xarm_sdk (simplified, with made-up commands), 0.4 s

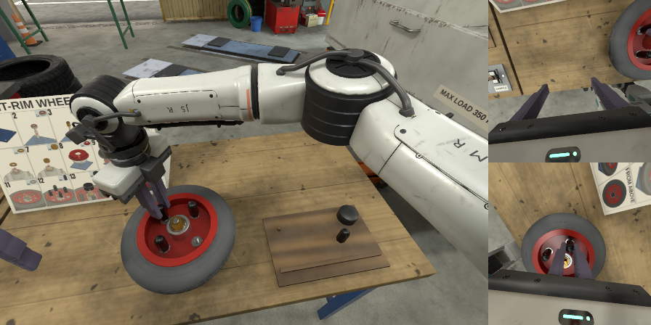R 435 128 947, 0 0 -100, 86 -51 0, 18. L 329 361 1003, 0 0 -100, 1 -100 0, 104. Base. Camera 149 -13 1363, 68 -11 -72, -16 -99 0
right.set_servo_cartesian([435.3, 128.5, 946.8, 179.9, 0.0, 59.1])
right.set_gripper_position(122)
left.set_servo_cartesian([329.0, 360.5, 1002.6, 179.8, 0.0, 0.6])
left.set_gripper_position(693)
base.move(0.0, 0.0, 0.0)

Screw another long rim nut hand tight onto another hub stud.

right.set_servo_cartesian([435.9, 128.6, 940.0, 179.8, 0.4, 35.7])
right.set_gripper_position(56)
base.move(-0.1, -0.2, 0.0)
